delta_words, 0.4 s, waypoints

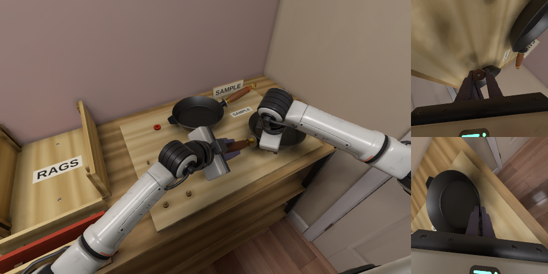R 226 501 438, 28 90 33, -33 41 -85, 5. L 85 469 403, 54 58 61, -40 -46 79, 29. Head -16 46. Camera 541, 0 72 69, 100 0 0

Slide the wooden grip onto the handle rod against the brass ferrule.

R right 1 down 1 tipnear 1 close 5 L right 12 down 4 away 9 tipaway 1 tipright 1 open 17 E501500
